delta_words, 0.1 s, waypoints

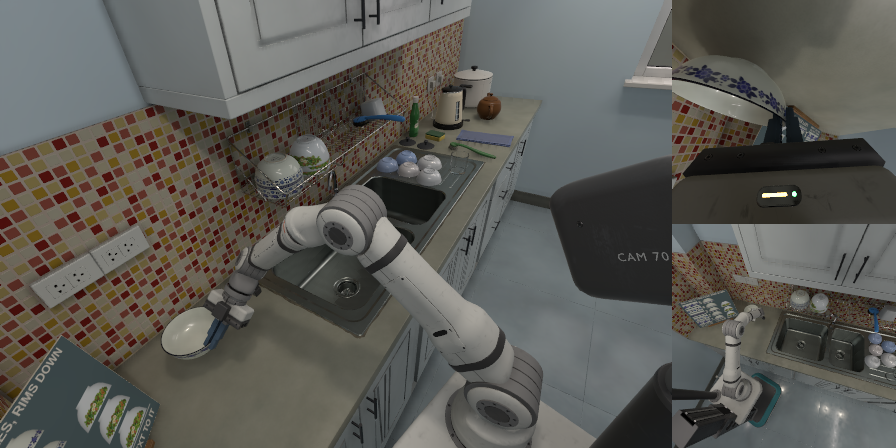R -371 714 502, -53 67 -52, 84 29 -46, 5. Base. Camera 1630, -5 59 80, 100 8 0

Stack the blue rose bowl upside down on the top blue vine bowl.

R right 67 up 31 away 48 tipnear 17 cw 7 tipright 4 close 5 B500500500
